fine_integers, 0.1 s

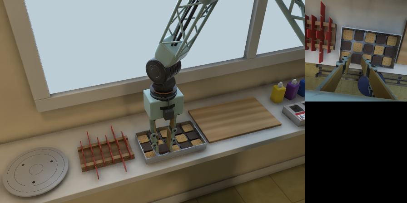R 616 357 61, 0 0 -100, -1 -100 0, 41. Camera -145 655 873, 76 -26 -60, -33 -94 -1
61581,35719,6106,31404,-117,12,4121

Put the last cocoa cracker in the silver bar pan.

61580,35721,4806,31404,20,13,3864
